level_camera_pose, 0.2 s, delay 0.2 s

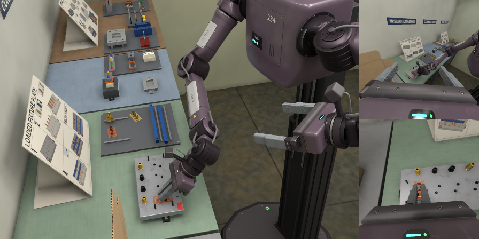R -121 949 872, -68 73 -10, -15 0 99, 9. L 163 533 677, -74 29 61, 63 -3 78, 110. Base. Camera 991, -4 60 80, 100 7 0
R470737468432573490485500599009 L541633419426529561563497578110 B500500500

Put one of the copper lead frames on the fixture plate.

R470737468432573490485500599020
